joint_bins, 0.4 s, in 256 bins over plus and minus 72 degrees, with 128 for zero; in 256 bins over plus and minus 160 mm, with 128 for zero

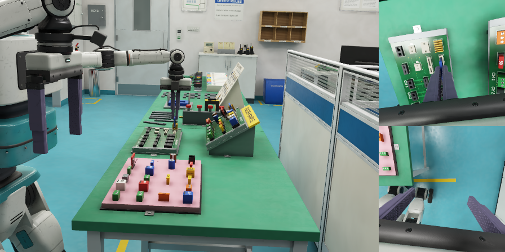R joints 111 66 -83 117 -69 110 -126, 360 -301 1061, 0 0 -100, 0 -100 0, 128. L joints 64 84 -59 64 85 -94 -102, 374 669 901, -1 0 -100, 99 15 -1, 5. Torso joints 332. Base. Camera 753 -1013 1280, -18 96 -24, 98 19 3

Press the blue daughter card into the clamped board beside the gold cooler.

128 128 128 128 128 128 128 255 126 128 127 128 129 131 128 0 128 128 128 128
